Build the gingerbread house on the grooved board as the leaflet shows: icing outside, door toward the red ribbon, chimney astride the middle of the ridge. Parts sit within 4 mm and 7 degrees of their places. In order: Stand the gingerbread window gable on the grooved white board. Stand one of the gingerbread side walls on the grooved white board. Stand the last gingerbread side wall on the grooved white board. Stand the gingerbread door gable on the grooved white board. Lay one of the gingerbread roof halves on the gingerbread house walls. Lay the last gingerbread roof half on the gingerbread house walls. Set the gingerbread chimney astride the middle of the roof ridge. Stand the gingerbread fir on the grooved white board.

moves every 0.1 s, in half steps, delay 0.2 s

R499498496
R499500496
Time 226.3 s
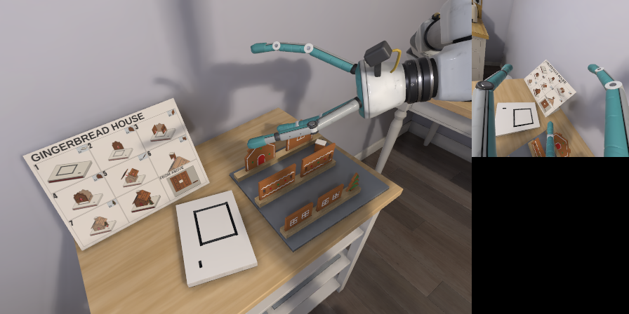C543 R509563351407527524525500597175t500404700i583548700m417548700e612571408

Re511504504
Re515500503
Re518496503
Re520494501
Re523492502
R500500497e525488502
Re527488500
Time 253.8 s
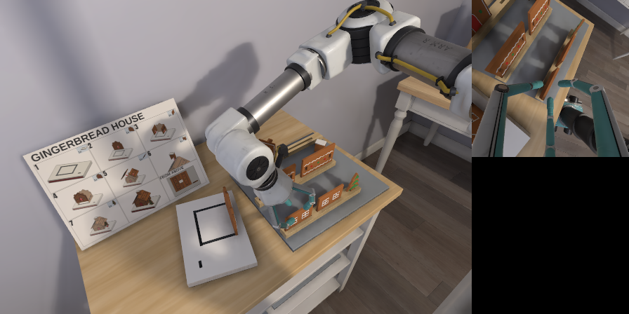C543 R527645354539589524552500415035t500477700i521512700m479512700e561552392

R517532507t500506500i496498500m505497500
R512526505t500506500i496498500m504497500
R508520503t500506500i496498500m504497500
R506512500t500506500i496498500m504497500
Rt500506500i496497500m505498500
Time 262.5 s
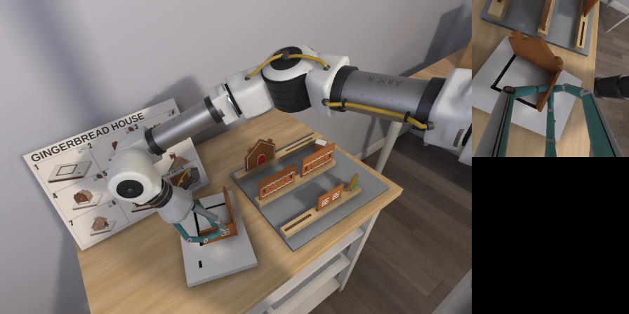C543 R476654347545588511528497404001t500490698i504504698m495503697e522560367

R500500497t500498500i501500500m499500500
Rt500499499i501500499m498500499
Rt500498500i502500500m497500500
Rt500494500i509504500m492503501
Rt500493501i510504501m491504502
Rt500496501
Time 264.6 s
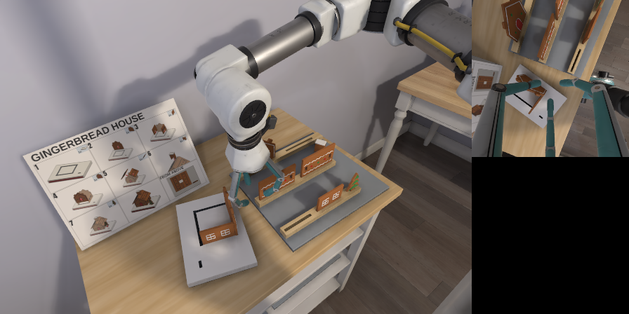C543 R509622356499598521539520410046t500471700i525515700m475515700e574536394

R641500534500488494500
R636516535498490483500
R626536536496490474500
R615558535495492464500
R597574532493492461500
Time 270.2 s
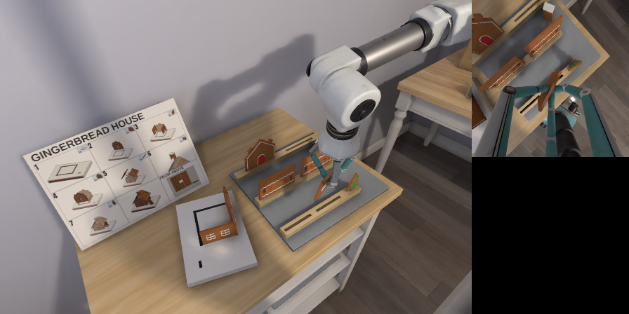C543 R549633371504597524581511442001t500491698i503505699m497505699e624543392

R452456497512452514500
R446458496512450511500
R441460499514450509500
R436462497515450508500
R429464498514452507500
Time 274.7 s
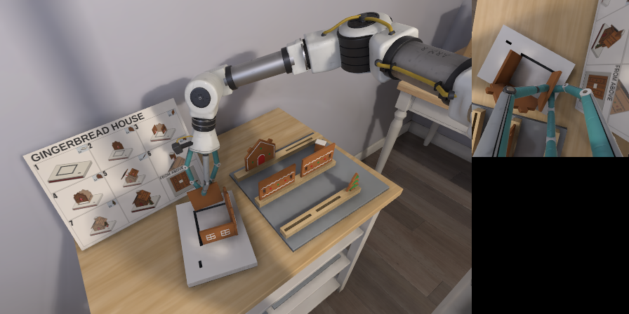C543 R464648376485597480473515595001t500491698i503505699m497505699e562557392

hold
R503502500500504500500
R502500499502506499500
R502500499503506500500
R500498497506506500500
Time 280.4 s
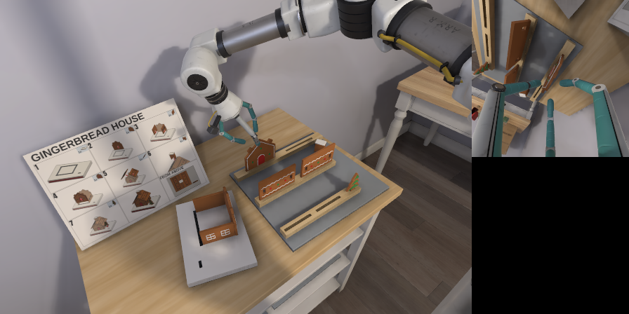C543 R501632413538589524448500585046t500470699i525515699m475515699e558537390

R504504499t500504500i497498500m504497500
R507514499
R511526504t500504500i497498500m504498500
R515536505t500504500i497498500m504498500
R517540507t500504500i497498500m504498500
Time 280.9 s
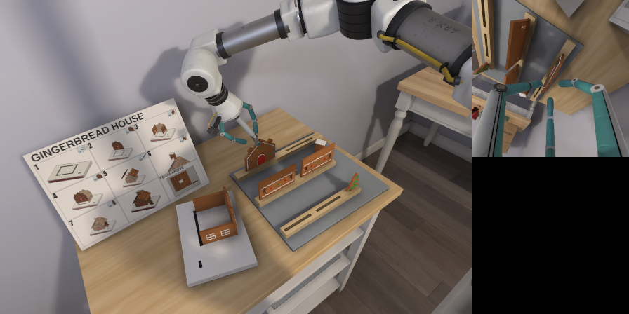C543 R502634414538589524448500585037t500475699i522513699m479512699e558538390

R518540506t500504500i497498500m504498500
R515536505t500504500i497498500m504498500
R515530505t500504500i497498500m504498500
R512524505t500504500i497498500m504498500
R511518504t500504500i497498500m504498500
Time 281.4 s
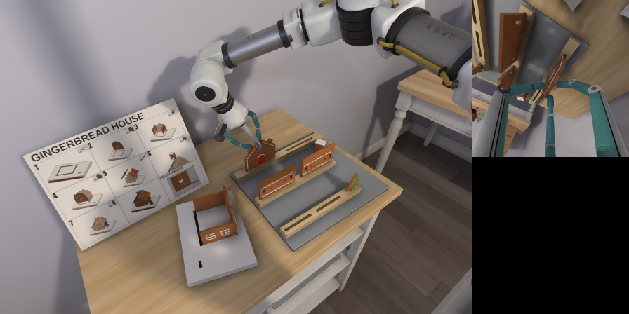C543 R505641416538589524448500585023t500482699i517510699m485509699e560542391

R506510500t500504500i497498500m504498500
Rt500504500i497498500m504498500
R500500497t500504500i497498500m504497500
Rt500504500i497498500m504497500
Rt500499501i497498501m500499500
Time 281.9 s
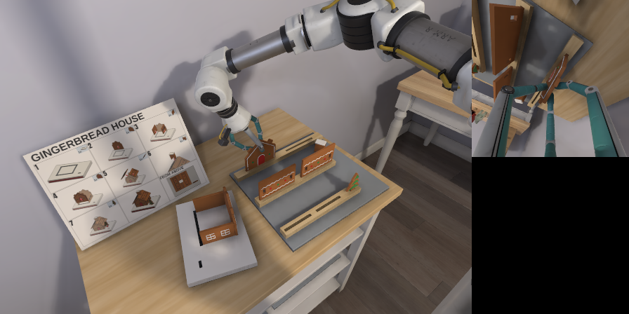C543 R507644417538589524448500585012t500488699i513507699m491506699e560543392

Rt500498500i496498500
R500494497i496498500
R500486497i495497500
R500476497e499484498
R500466497i495497500e499480498
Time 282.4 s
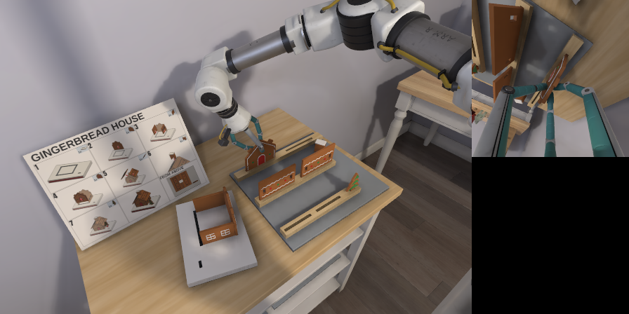C543 R507644417538589524448500585009t500486700i508505700m491505700e560543392

R499462496t500508497i491494495m509495496
R500464494t500522491i474485485m527485486
R500472497t500534484i461477474m540477476
Rt500536483i458475471m541476473
hold
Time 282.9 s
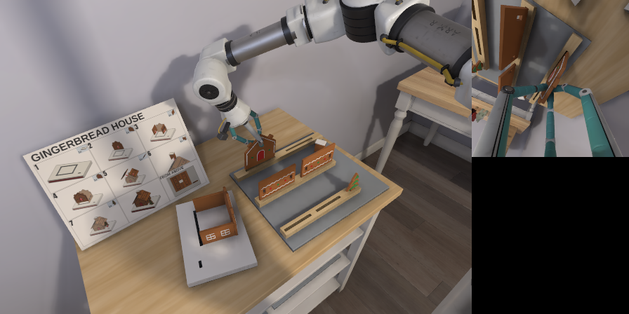C543 R507638416538589524448499585001t500489698i503503698m496503697e561539391

Rt500534484
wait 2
R499488493505510512500
R498480489510520523500
R494470484512528535500
R492466478512532538500
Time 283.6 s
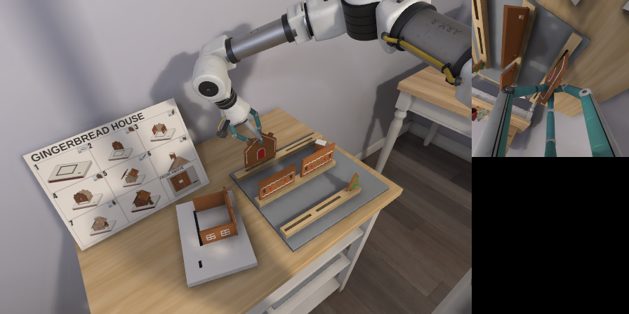C543 R506637416537590524450498586000t500490697i502503698m496503697e564538392

R484464472508534540500
R475462466508534540500
R469460458506536540500
R464460452504536539500
R456460446502538536500
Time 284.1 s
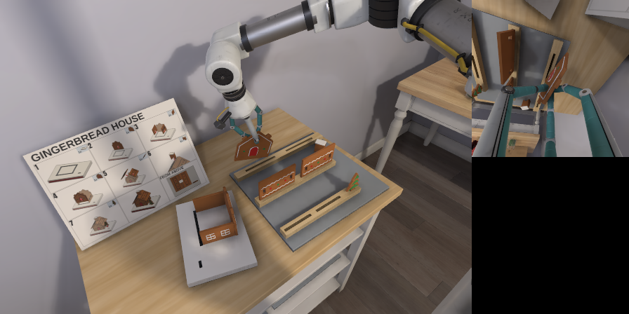C543 R502631412518595525472481594000t500490697i502503698m496503697e575534394

R449460441499540535500
R444460432496542532500
R436460426493542532500
R431462420490544528500e472488492
R424466415487544525500
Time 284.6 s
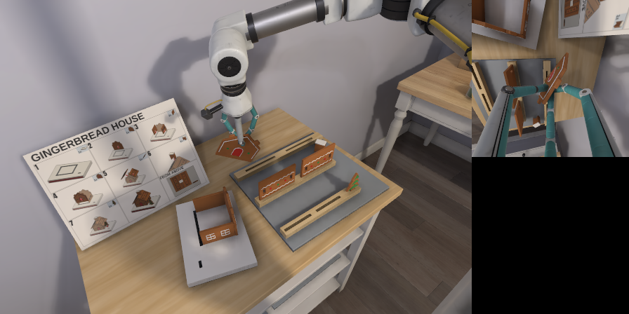C543 R492624401501597523504477597000t500490697i502503698m496503697e577532394

R421470412486546520500
R420474411485548516500
R420480411482548510500
R420486411480548504500
R421494415479548500500
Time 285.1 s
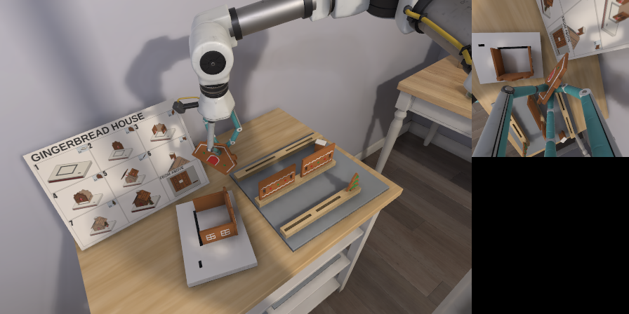C543 R476618385492598516537488592000t500490697i502503698m496503697e566530391

R425500420478546496500
R431504427477546491500
R438510432477544488500
R446516441477544483500
R453524446479542479500
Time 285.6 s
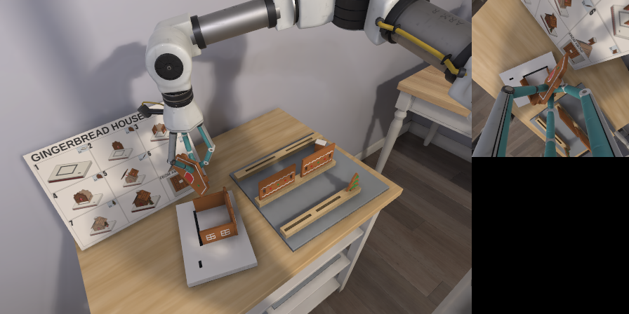C543 R462618368497600503564500577000t500490697i502503698m496503697e548534385

R459530453479542476500
R467536459481540475500
R475542468481540472500
R485548476482538470500
R493556482485538468500
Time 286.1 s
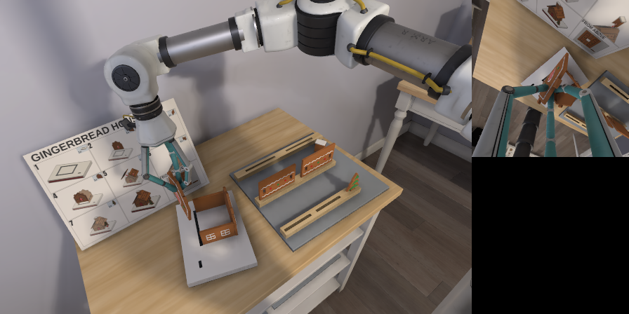C543 R454623358511598487583498555000t500490697i502503698m496503697e533542376

R501562489487534466500
R508564493489528472500
R513558497492522478500
R511538498
R509520498499506493500
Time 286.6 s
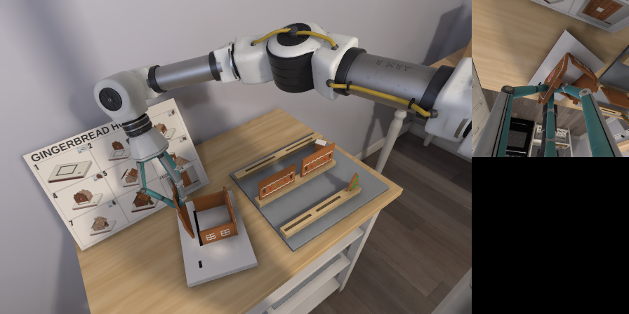C543 R454635355527592472592484535000t500490697i502503698m496503697e523555368

hold
hold
hold
R502498499500500500500
hold
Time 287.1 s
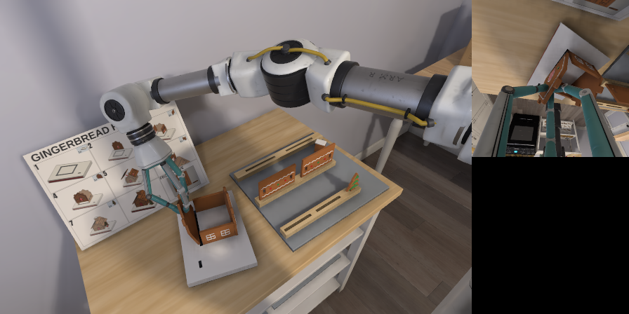C543 R456639355530590470593480532000t500490697i502503698m496503697e522558367

hold
R502502499
R504506499499498498500
R506510500
R504510499
R502508499
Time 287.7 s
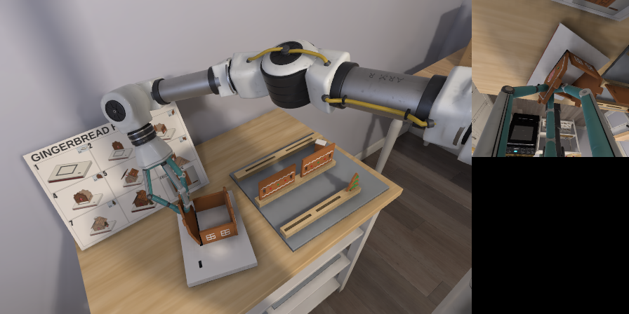C543 R456640355531590469592480532000t500490697i502503698m496503697e522559367

hold
R500502497502502499500
R499500496502504499500
R500500497501506502500
R503498497500506506500
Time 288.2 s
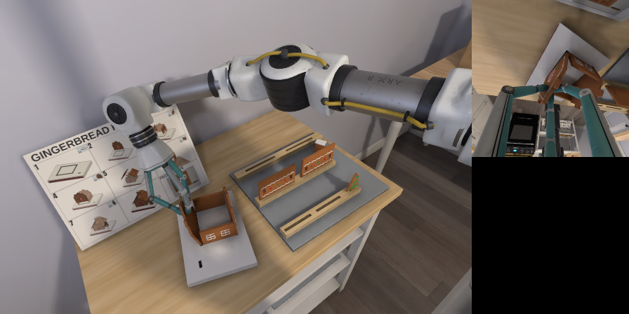C543 R456641355531590469593479532000t500490697i502503698m496503697e521560366

R511500501498502513500
R520500501496500520500
R528502502493498525500e575490568
R530502501491496526500e574490563
R524500500493496519500e558496545
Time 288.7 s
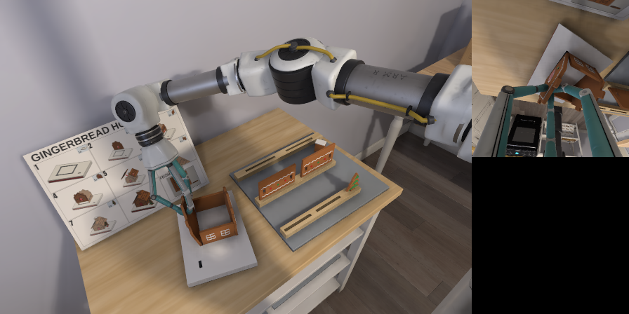C543 R458642356523592467594488531000t500490697i502504698m496503697e529558374

hold
hold
hold
hold
hold
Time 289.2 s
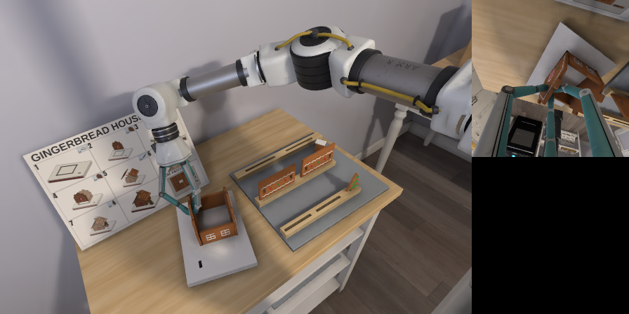C543 R460642356515592465594497533000t500490697i502504698m496503697e537557380

R502502499498500501500
R503506500495498504500
R502512506491498502500
R501514510489500499500
R498514513487500498500
R496512511487500498500
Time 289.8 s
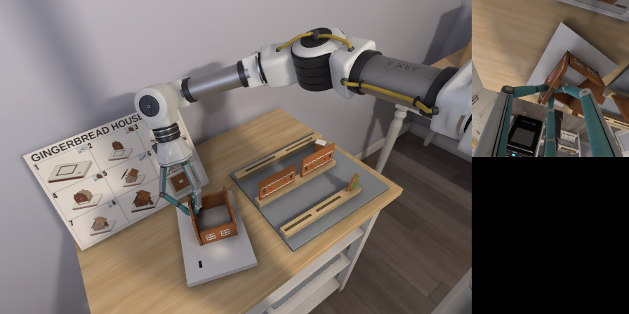C543 R460644357515591462594499533000t500490697i502504698m496503697e537560380

R497508505490500498500
hold
R499500498499500498500
R500498497
hold
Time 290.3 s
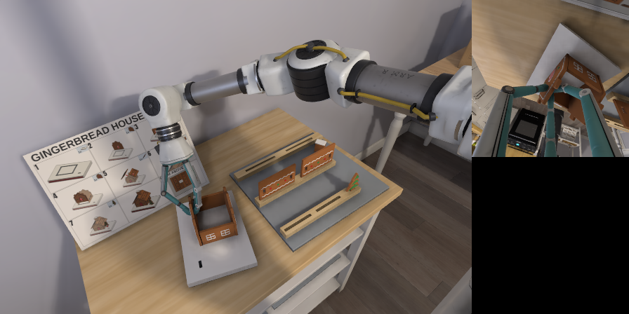C543 R460646358516588456594499533000t500490697i502504698m496503697e535563378

hold
Rt500517493i478486488m522487489
R502500499t500499500i500500501m500500501
Ri501500500m499500500
Rt500499500i501501500m499501500
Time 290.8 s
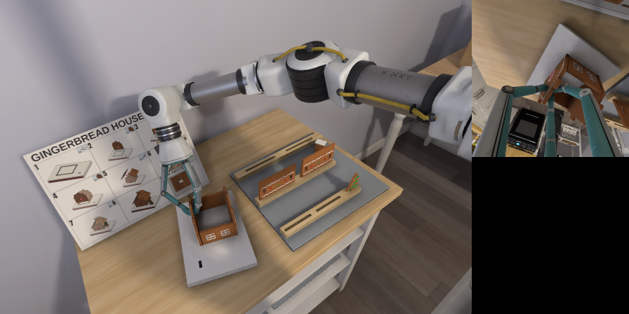C543 R460646358516588456594499533002t500489698i503504699m495504698e535563378

Rt500499500i501501499m499500499
Rt500498499i502501499m499501499
Rt500493500i509504500m493504500
Rt500492501i510504500m492504501
Rt500495502i508503501m493503502
R500486497504502502500t500494501i508503500m492503501
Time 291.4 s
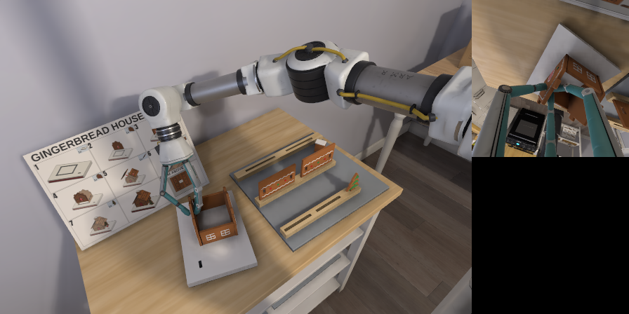C543 R460646358516588456594499533017t500482698i510508699m489507698e535563378

R500464503510506502500t500490501i511505501m489506501
R502436509517514504500t500492500
R507412518525522507500t500497500
R517402522530528511500
R529400528535532512500
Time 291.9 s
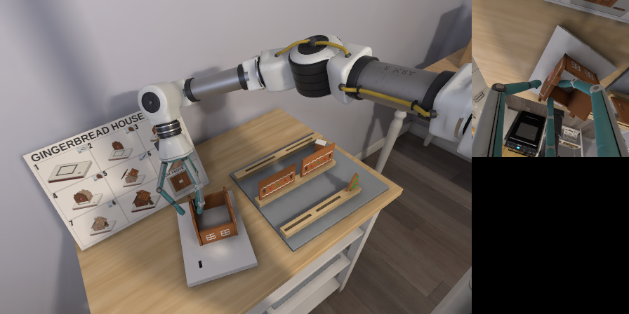C543 R460641360514591460596499529045t500470699i525514700m476514700e539557381

R545406530533534514500
R560416535530534513500
R577428539529536515500e618424538
R591442543527536516500e630430533
R603456546524538516500
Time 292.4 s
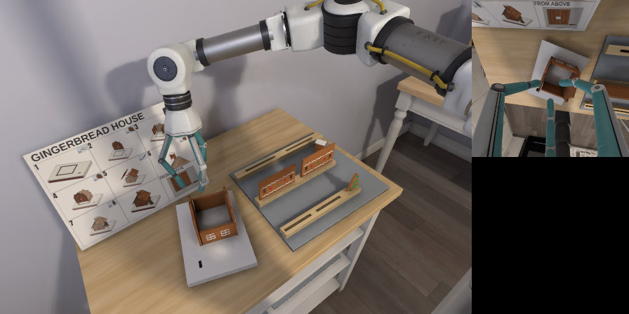C543 R468622369497598482600504505046t500470699i525514700m475515700e558539390

R612468546523540517500
R621480548517542517500
R625490550514544517500
R631498550509544516500
R634506551503544516500
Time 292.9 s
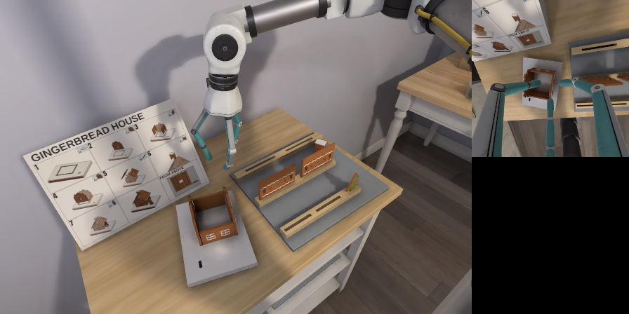C543 R486616379484599499597516482046t500470699i525514700m475515700e588531395

R634510551499542514500e674530481
R634516551492542512500
R632522552487542509500
R630526552482542507500
R630534552477540504500
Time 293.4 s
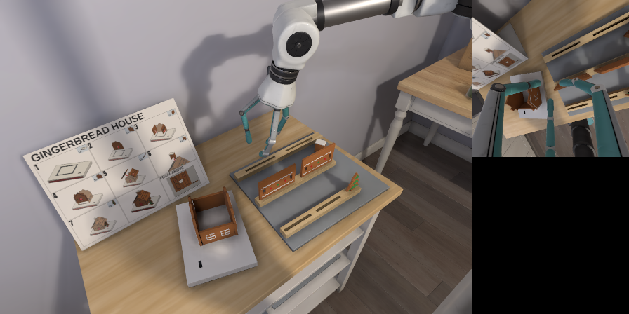C543 R512618390474596506585526455046t500470699i525514700m475515700e622537392

R627538551474540501500
R624542551470538499500
R620546550469538498500
R609550546469536495500
R595552539472532495500
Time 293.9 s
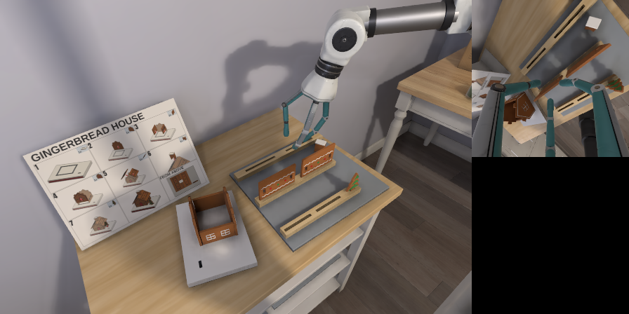C543 R537625401472596497569518429046t500470699i525514700m475515700e645548382

R574552531476526494500
R552548521482520494500
R533536511488514495500
R517522504
hold
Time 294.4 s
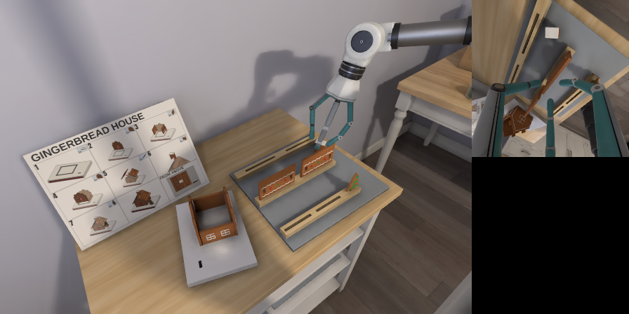C543 R553636407473595485554502416046t500470699i525514700m475515700e651551377

hold
R500498497500500500500
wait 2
R496504495t500502500i497498500m503498500
R495512494t500504500i495497500m505497500
R491524492t500504500i495497500
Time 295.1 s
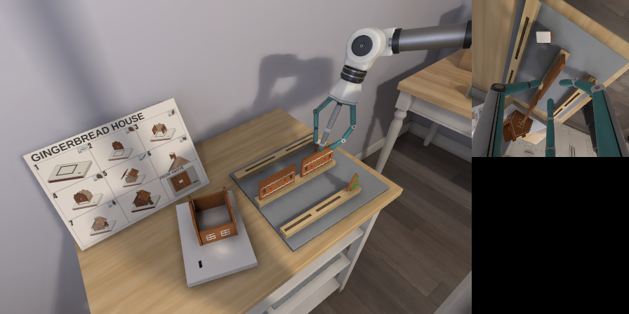C543 R555638408474595484552500414045t500470699i525514700m475515700e651552377

R489532494t500504500i495497500m505497500
R489536491498498501500t500504500i495497500m505497500
R489534491t500504500i495497500m505497500
R492526491t500504500i495497500m505497500
R493518492t500504500i495497500m505497500
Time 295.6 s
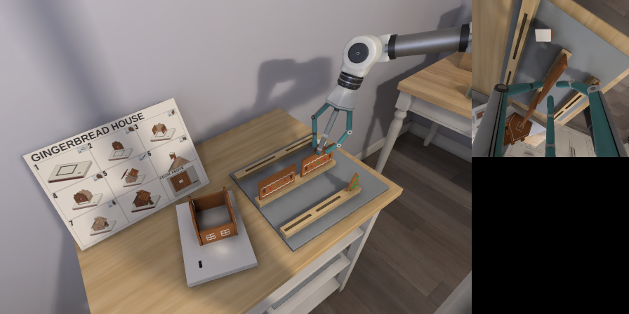C543 R553643407474595483552500415028t500477699i517509700m483510700e649552379

R496510495t500504501i495497500m505497500
Rt500504501i495497500m505497500
Rt500505500i495497500m505497500
Rt500506500i495497500m505497500
Rt500506500i495497500m505497500
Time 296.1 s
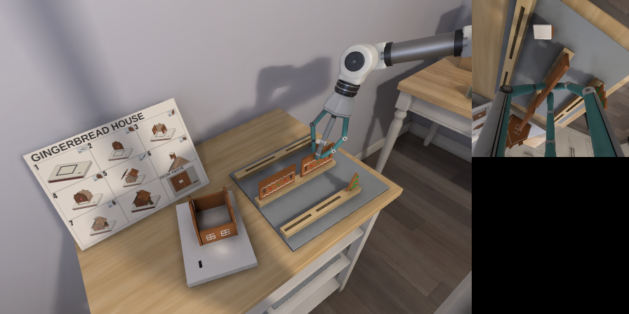C543 R552647407473595483553499415010t500485700i508505700m492505700e648552380

Rt500502499i498499499m501499499
Rt500515494i482489491m517489491
Rt500528487i466479479m533480480
R499492496t500538481i456473470m544474470
R499486496t500536482i458474471m542474471
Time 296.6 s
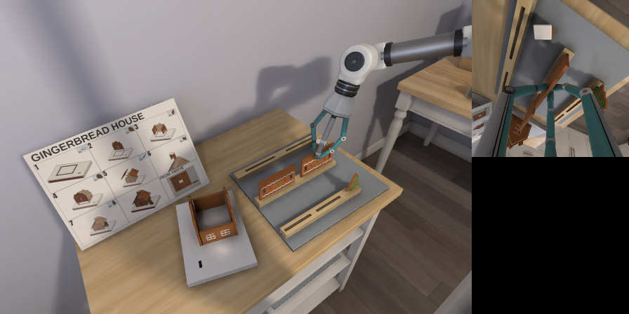C543 R552647407473595483553500415002t500488699i504503699m495503699e648552380

R499474496i457474470m542474471
R500466497
R500462497
R500464497
R500472497
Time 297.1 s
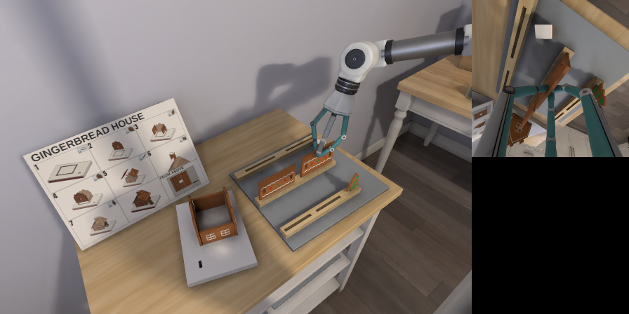C543 R552644406473595483553500415001t500491698i503504699m497504698e649552379

hold
hold
hold
hold
R499474496508492503500
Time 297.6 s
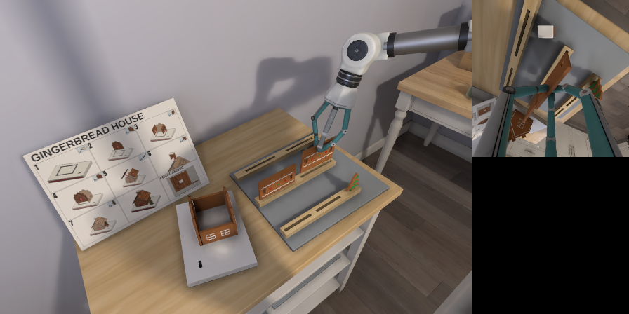C543 R552640406473595483553500415000t500491698i503504699m497504698e649552379

R498450494515480505500
R495432491523470509500
R495426488528464510500
R490428488530460511500
R485430486532460509500
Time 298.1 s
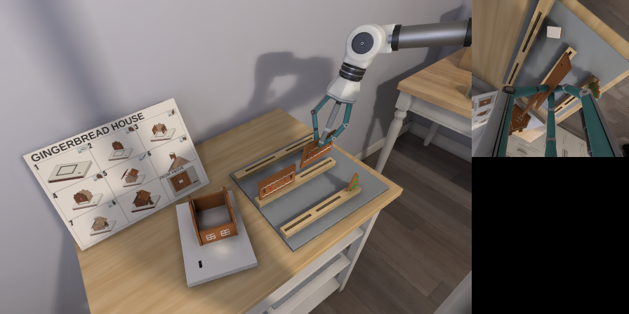C543 R552632406471595489563510423000t500491698i503504699m497504698e652551376

R480436483532458507500
R473438481532458507500
R468442478532458504500
R462448475532458504500
R455454473533460501500
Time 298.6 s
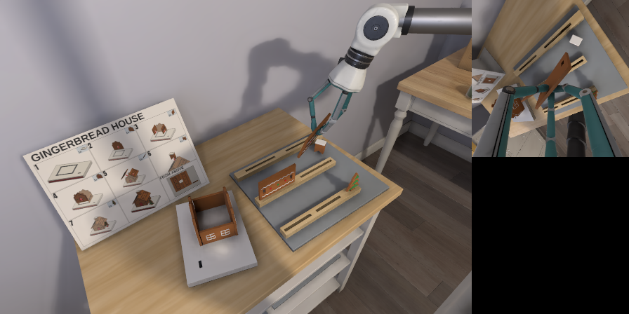C543 R547618404467594502582530451000t500491698i503504699m497504698e655551374

R450462470533460501500
R446468468534460500500
R443474468534460497500
R441482466534460494500e463470524
R440486465534460494500e457464527
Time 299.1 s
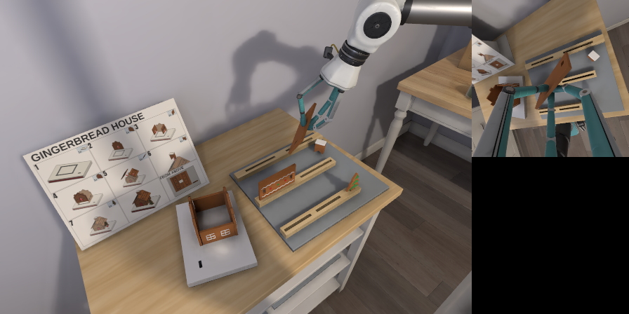C543 R538612400465593513591537479000t500491698i503504699m497504698e650548378

R439490466533460492500
R440494465533460490500
R440498465534462487500
R439502466535462485500
R439504466534462484500
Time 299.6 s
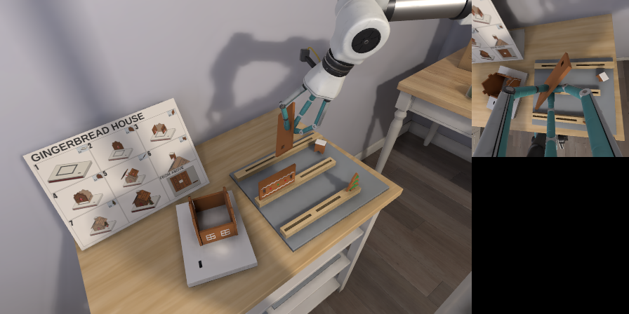C543 R526611395466591525594532513000t500491698i503504699m497504698e638540385

R439504466532462482500
R440506465533464480500
R440508465533464480500e393458524
R440510465533466477500
R441510466532466475500
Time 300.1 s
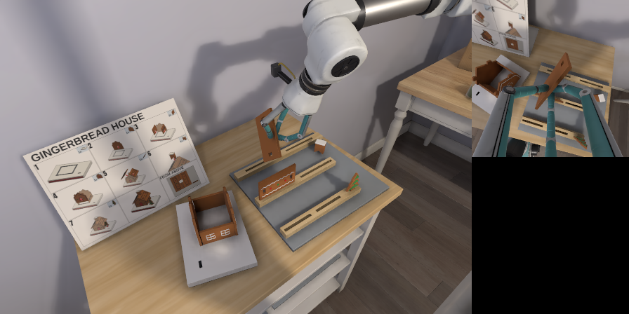C543 R514612390469588537590514542000t500491698i503504699m497504698e618533392

R441512466530466474500
R441514469530466471500
R443516468529468469500
R443516468529468469500
R443516468528470468500
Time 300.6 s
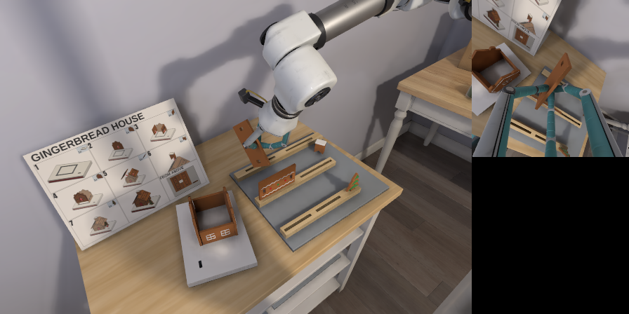C543 R503615385475584549578488562000t500491698i503504699m497504698e592525394

R443518468526470466500
R444518469528472465500
R446520468527472464500e371490461
R447520469525472462500e376492454
R447522469523472462500
